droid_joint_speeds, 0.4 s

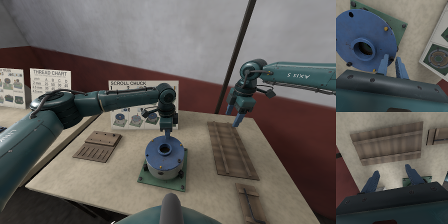R joints 115 46 -117 89 -73 82 -50, 508 -272 201, 0 0 -100, -100 4 0, 71. L joints 88 16 -91 86 89 -86 158, 474 10 127, 0 -4 -100, 100 -4 0, 21. Torso joints 431. Base. Camera 116 2 523, 80 2 -60, 2 -100 0

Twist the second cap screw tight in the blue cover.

[0.00, 0.00, 0.00, 0.00, 0.00, 0.00, 0.00, 0.35, 0.02, -0.06, -0.02, -0.04, -0.01, -0.06, 0.02, 0.81, 0.000, 0.000, 0.000, 0.000]
